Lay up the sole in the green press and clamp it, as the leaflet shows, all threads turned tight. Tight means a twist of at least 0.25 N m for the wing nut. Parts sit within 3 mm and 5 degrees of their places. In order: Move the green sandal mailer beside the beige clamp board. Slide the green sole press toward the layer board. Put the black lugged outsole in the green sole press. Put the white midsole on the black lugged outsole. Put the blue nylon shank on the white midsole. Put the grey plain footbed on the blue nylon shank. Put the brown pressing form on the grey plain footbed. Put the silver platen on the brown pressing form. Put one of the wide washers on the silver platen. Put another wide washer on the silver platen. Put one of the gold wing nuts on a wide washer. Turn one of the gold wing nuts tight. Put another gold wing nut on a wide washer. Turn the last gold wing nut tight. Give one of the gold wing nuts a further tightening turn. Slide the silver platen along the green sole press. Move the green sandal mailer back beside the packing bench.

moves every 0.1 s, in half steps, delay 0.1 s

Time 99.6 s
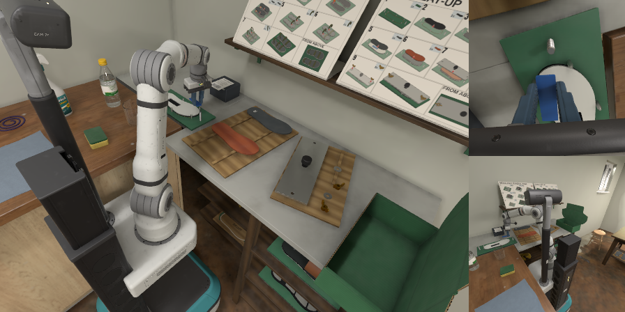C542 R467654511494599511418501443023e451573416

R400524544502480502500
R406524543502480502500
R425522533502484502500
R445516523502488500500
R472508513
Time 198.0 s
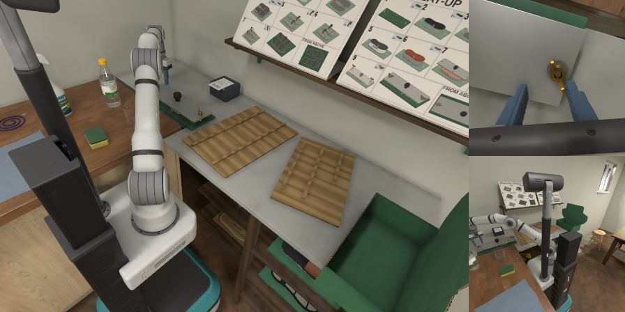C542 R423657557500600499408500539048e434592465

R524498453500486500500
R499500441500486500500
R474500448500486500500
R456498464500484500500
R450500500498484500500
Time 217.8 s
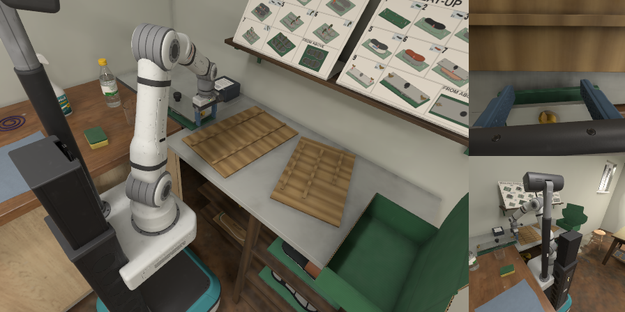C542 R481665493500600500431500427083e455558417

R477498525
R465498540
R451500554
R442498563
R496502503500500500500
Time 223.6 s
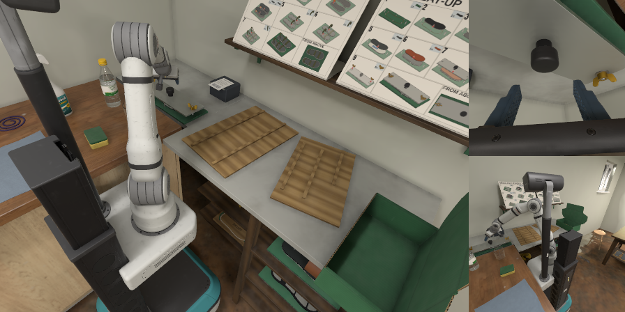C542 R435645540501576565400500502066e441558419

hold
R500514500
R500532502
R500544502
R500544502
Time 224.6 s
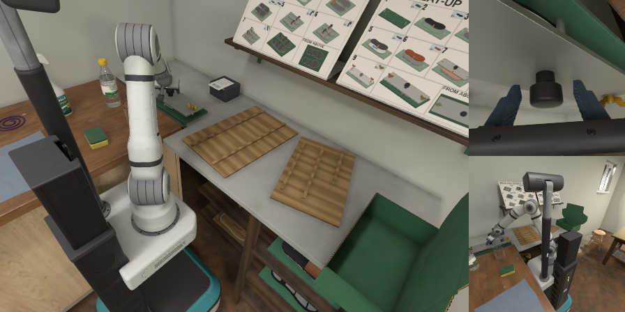C542 R435658540501576565400500502066e441560425

R500498500500500500460
R500498500500500500460
R500500500500500500460
R500500498500500500460
R500500498500500500460
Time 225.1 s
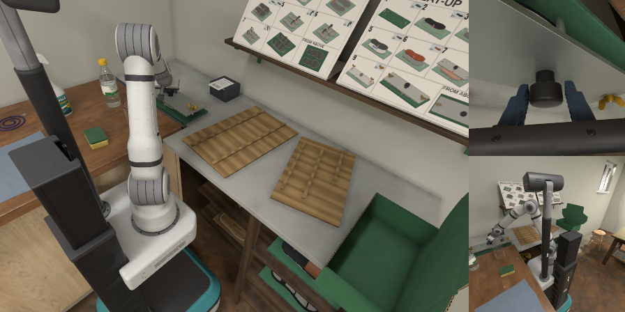C542 R435658540501576565400500502040e441560425

R500498500500500500462
hold
R500494500
R500490500
R500486500
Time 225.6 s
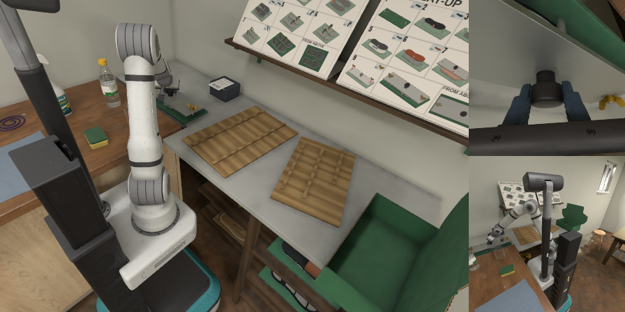C542 R435658540501576564400500502037e441560425

R500482500
hold
hold
R494480515
R488480531
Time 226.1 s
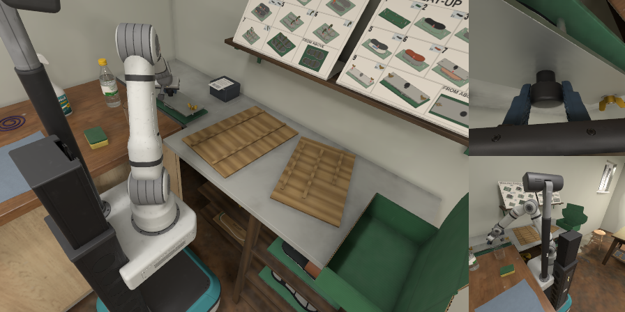C542 R435658540501577563400500502037e441561425

R482482548
R476486560
R470494563
R466500564
R480504546
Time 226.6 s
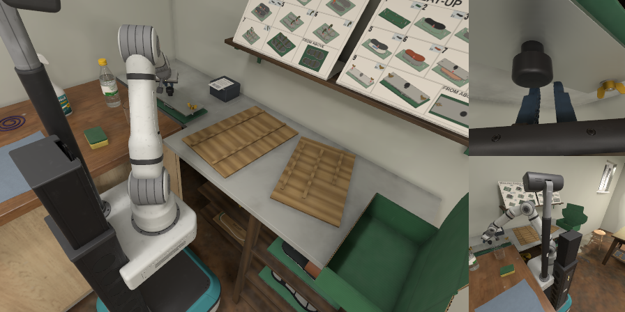C542 R431656552501576565400500501012e439563432

R495500526
hold
hold
hold
R500500500
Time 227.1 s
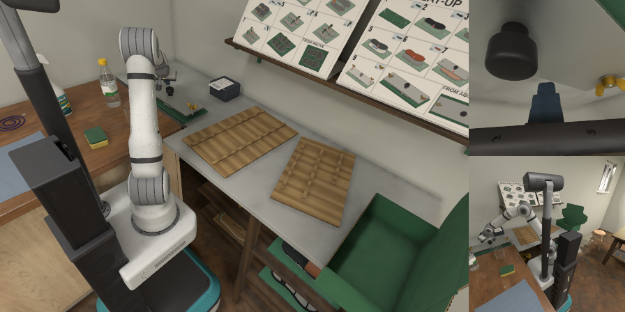C542 R430656557501576565400500502000e438566437

R500498500500500500540
R500482498496508503540
R502460496491516507540
R503452492487526510540
R508462483483532510540
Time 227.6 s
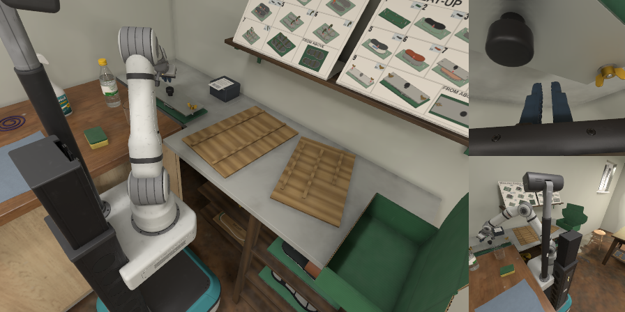C542 R430651556503579561400497509016e438566436

R511480475481534510540
R512494467479536507500
R512502465479538505500
R513504463479538503500
R513504463480538502500
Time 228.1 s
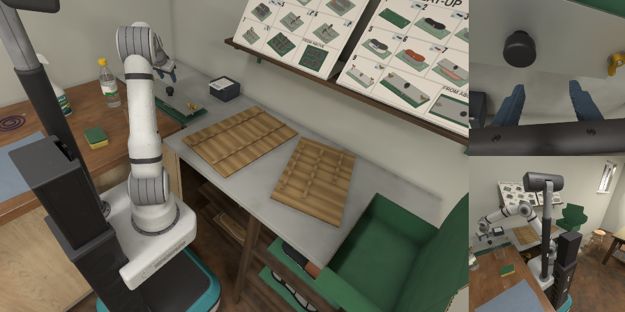C542 R433647549514589544409494540060e437565435

R515502464482540502500
R512508465484540500500
R512514467486538498500
R507526479492530499500
R503540490498520502500
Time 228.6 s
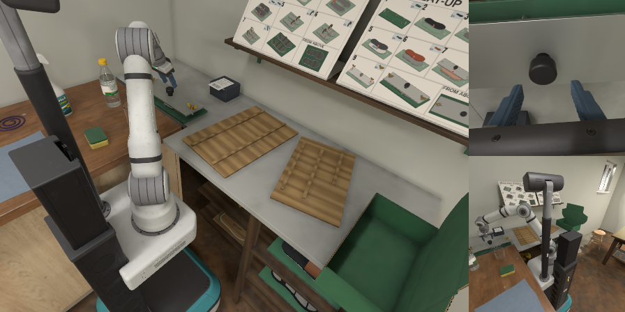C542 R436650540525594524427502569060e435567437

R502548496500514502500
R500542500502512502460
R500528500502508502460
R500512500502502500460
R500500498500500500460
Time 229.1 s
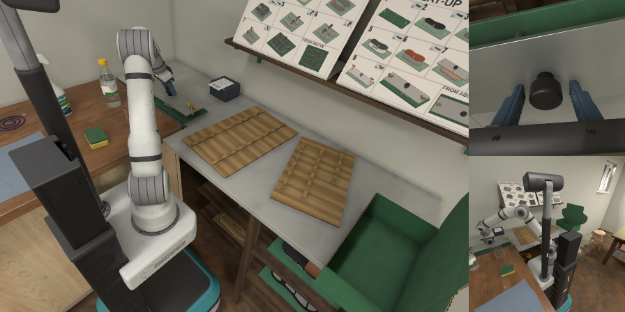C542 R436659539526594522436500576051e435569441

R498498500500500500460
R500500500500500500462
hold
R498494504
R495490507
R490488517
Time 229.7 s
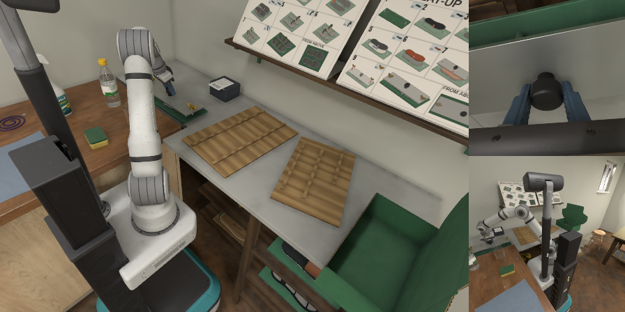C542 R436659539526594522435500576037e435569441

R482488528
R475488541
R467488554
R460486564
R500504496500500500500
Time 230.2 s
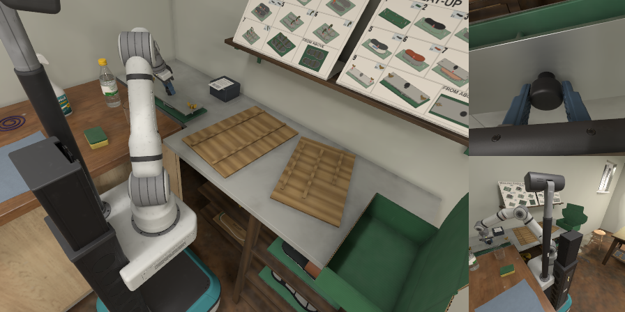C542 R435659541528594518437503578038e433572445

hold
hold
hold
hold
R506502481
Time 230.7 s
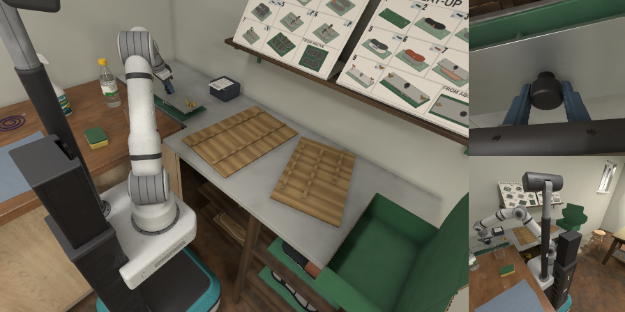C542 R434659544527594521437501578037e434571444

R504500484
R501496488
R499494494
R496492498
R494490501
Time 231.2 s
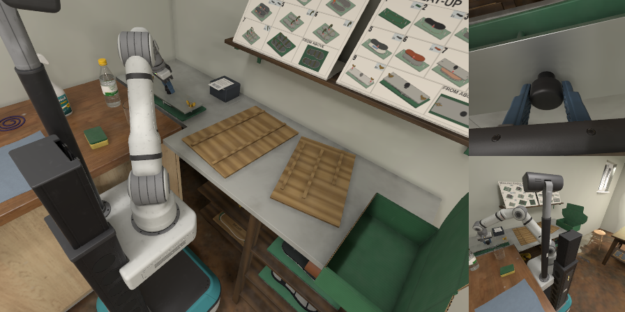C542 R434659544527594520437502578037e433572445

R491490507
R489490511
R486492516
R481492520
R479492526
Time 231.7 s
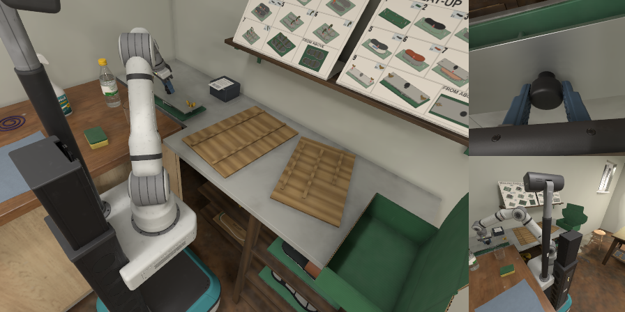C542 R434659544527595518437504578037e433573446

R476492531
R474492533
R473492537
R471492539
R498504504500500500500
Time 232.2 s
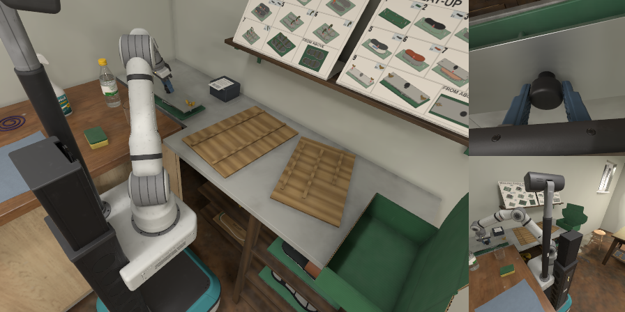C542 R433659545528595516438505578038e432575449

R500504500
hold
hold
hold
R500500500
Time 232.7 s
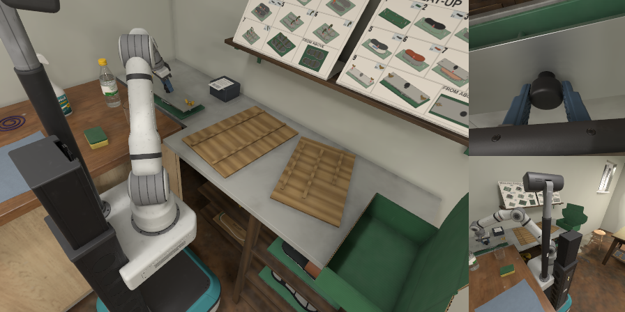C542 R433659546528594518438504578037e432575448

R498494504
R495490509
R490486513
R488484517
R485482520
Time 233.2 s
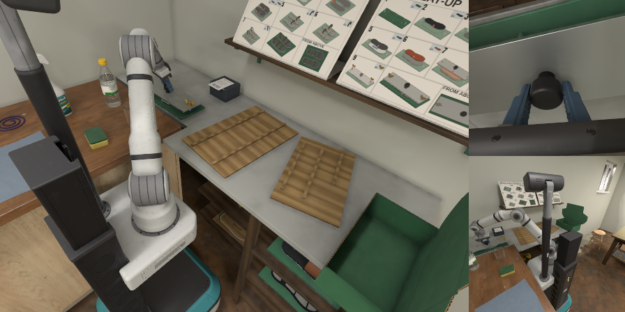C542 R433659546527595516438504579037e432576449

R485482524
R483484524
R485484522
hold
hold
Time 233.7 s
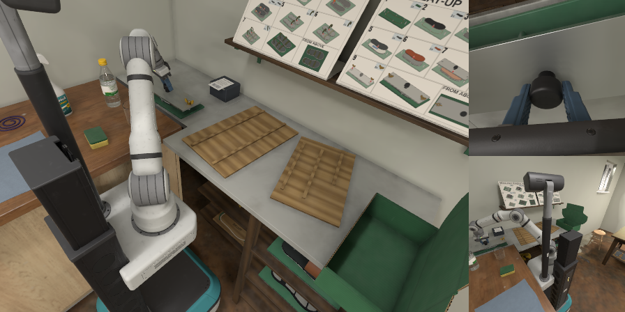C542 R432659548528595515438505579038e431577451

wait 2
R488480515
R488476517506498501500
R485472520
R485470520508496501500
R483472522
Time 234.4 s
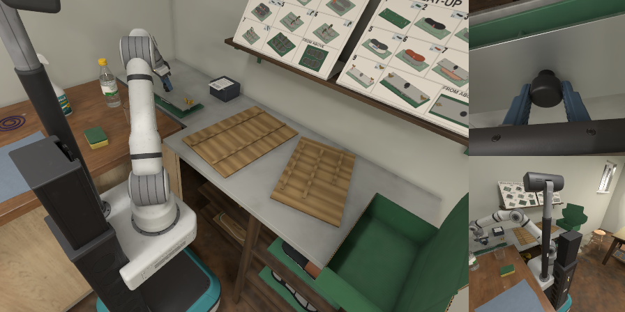C542 R431658549527595517438504579037e431577451

R481474524510498501500
R479476526
R478478528510498503500
R476478531
R474480531
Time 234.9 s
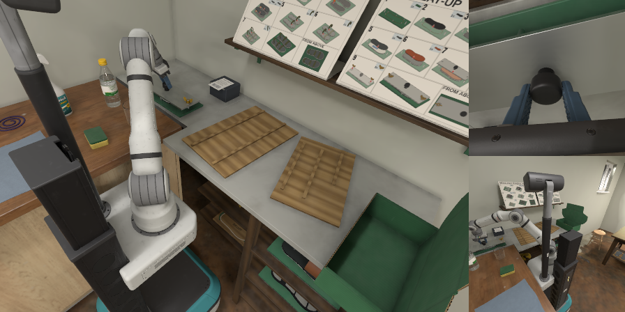C542 R430657551527595518438502578037e431578452

R472480535
R469482536
R467482540
R465484542
R498504500500500500500
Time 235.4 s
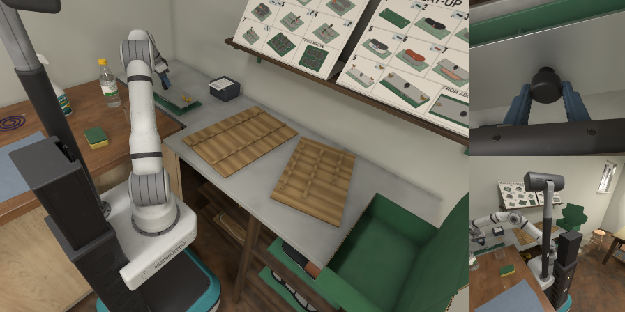C542 R428657555528594518438503578037e429581455

R503504492
hold
hold
hold
R501500494
R498496500
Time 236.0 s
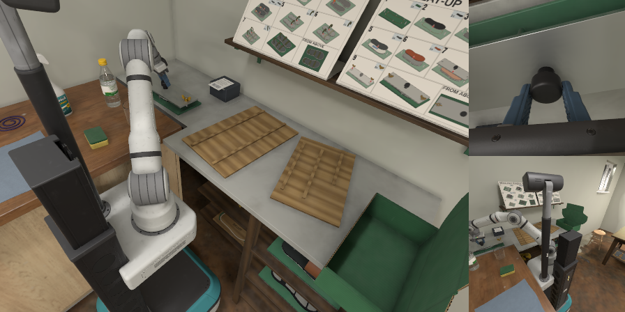C542 R428657555527594519438502578037e430581454

R493492505498500500500
R491488511
R486488516502500500500
R483486520
R479486526
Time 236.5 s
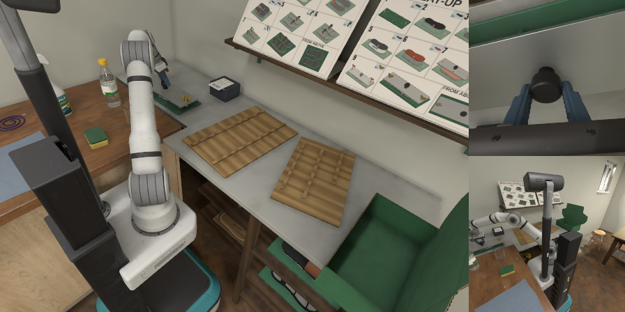C542 R428657555527595517438504578037e429582456

R476486529506498503500
R474488531
R472488533
R472488535
R474488531
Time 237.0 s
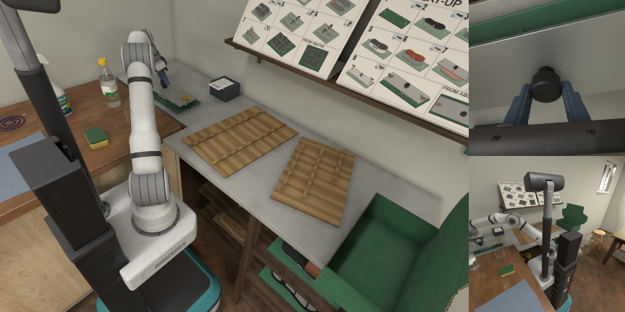C542 R426657558527595517438504579037e428585458

R476488529
R474490531
R472490533
R472490531
R472490533
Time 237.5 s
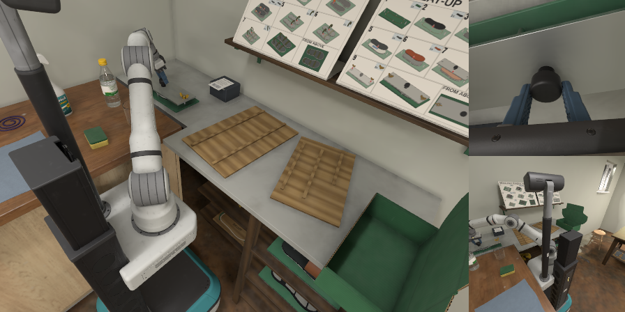C542 R424657561527595517438504579037e427588461

R470490533
R470490535
R468490534
R467490536508498503500
R467490536
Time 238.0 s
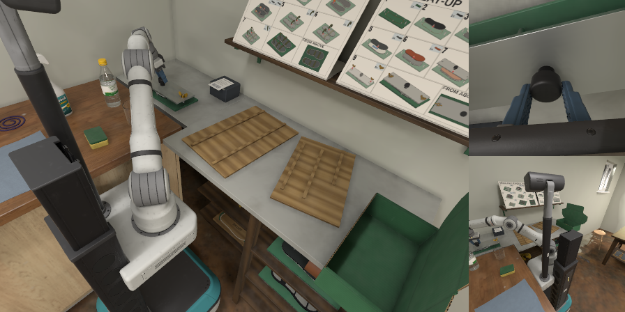C542 R423657564527595516438504579037e426592464

R465490536
R465490536
R468492532
R470492529
R470492531
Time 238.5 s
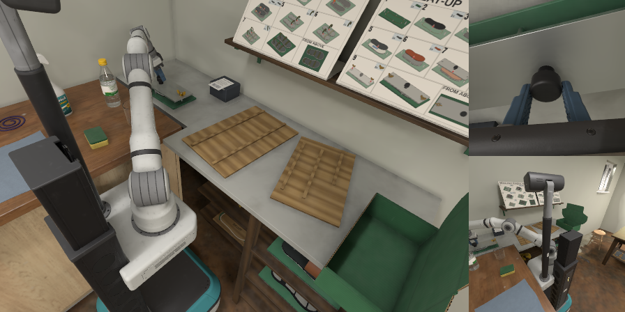C542 R420657568527595517438504579037e424597467

R470492529
R470492531
R477492523
R479492524
R474492529
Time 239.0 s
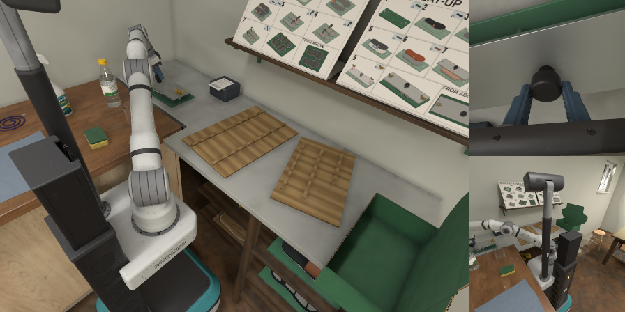C542 R417657571527595517438503579037e422603471

R474492531
R472492529
R474492527
hold
hold
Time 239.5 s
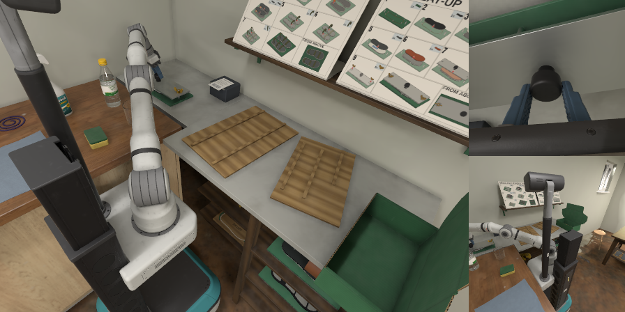C542 R416656573528595517438504579037e421610474

hold
hold
R492498503502500500540
R497500494500500498540
R499500492500500498540
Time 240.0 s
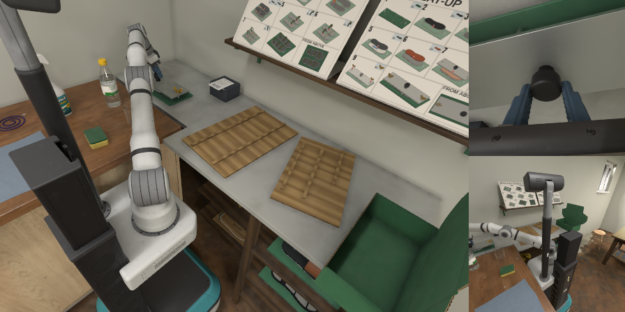C542 R415656574527595518438503578037e421611474

R501496490500500500540
R490498483495498505540
R474502469491494511536
R462502453488488515500
R455504444488486519500
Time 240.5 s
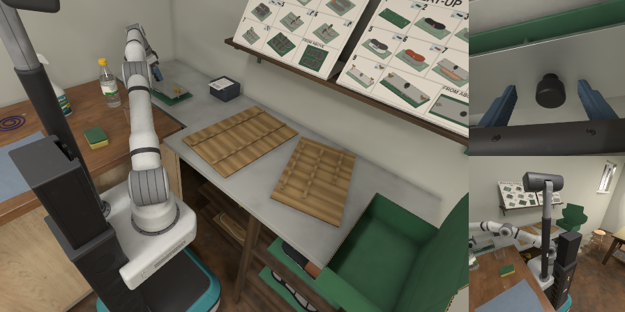C542 R412657570525596515436504577082e421605471

R451506440487486521500
R455510442487488521500
R469520460490490515500
R484534480493494509500
R497540496
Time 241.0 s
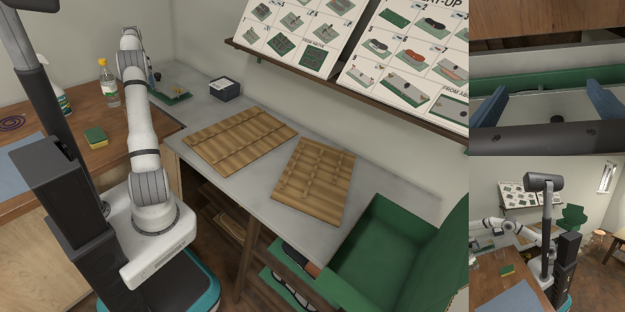C542 R401659557508599507428501569100e422592463

R502534500
R502520502
hold
hold
hold
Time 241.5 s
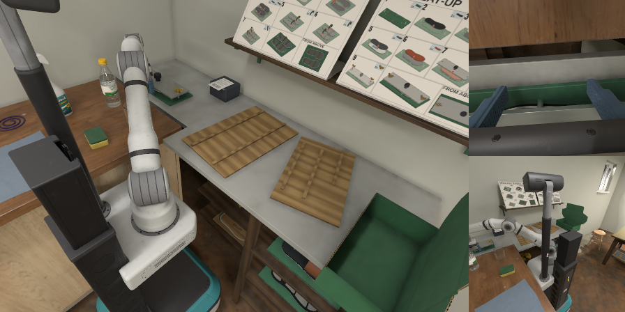C542 R401666557506600506427501569100e422594464

hold
R507496507500498500500
R512496514500498502500
R514498516
R510500513502500500500
R510498513
R512498514502500496500
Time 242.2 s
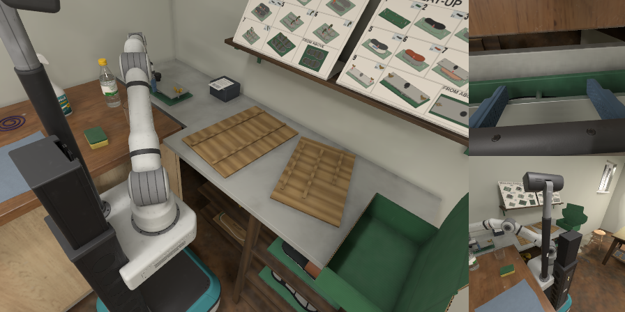C542 R403665559505600506427500568100e423596466

R518498518
R523498525504498497500
R529498530507498495500
R532500534509500493500
R536500537509500493500
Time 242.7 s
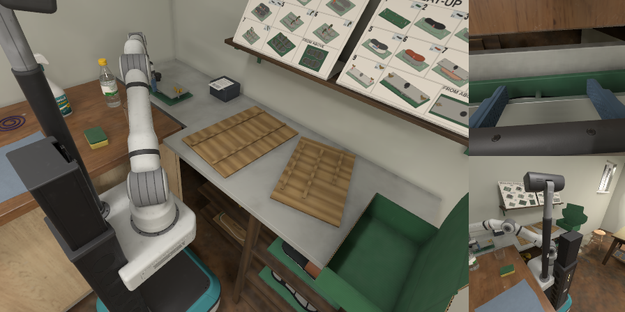C542 R404665560506600505427500568100e423597467

R539500539509498491500
R537500539511500493500
R534500532511500493500
R529498528509502493500
R531498530509502493500
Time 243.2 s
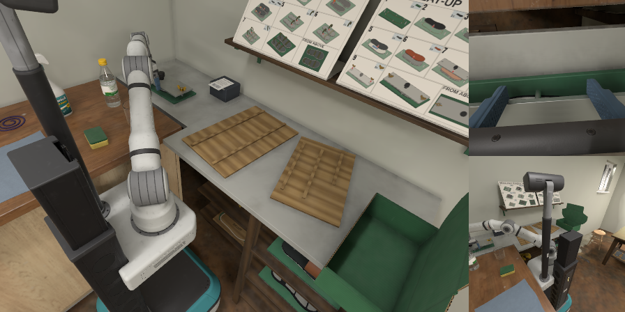C542 R407665564508599509426500567100e424599469

R532498532509502493500
R538500537511502491500
R539500539511502491500
R541500539511502491500
R541500541511504491500
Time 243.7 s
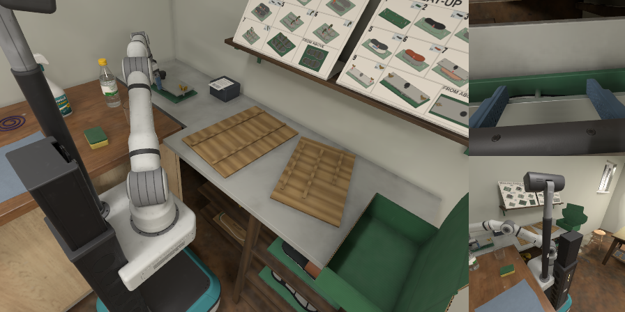C542 R409665566510599511425501567099e424601470

R536500533511504491500
R531500528511502491500
R531498528511502491500
R536498533
R540498535511502491500
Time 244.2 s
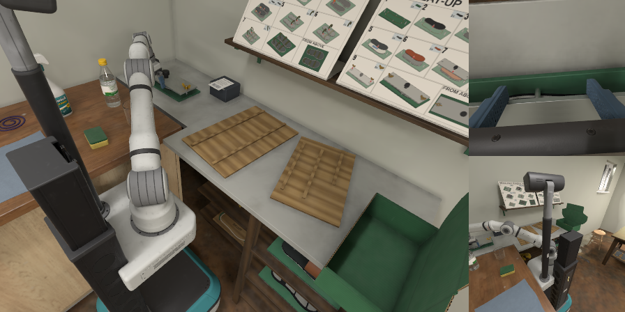C542 R412665570514598515426500567099e424603471

R542498537511502491500
R540498535511502491500
R531498528509502491500
R531498528509502491500
R533498528509502493500
